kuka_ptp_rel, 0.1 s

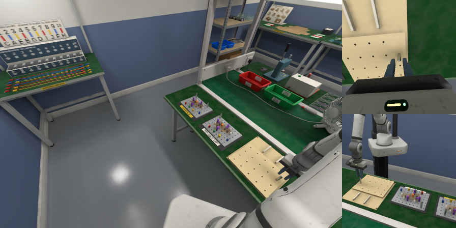R joints 37 38 117 0 25 3, 431 -281 834, -1 1 -100, -65 -76 0, 21. Torso joints 518. Base. Camera 0 175 1551, 66 22 -72, 31 -95 0

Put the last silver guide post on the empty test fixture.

PTP_REL {A1 0.00, A2 0.16, A3 -0.05, A4 0.00, A5 -0.11, A6 0.00}
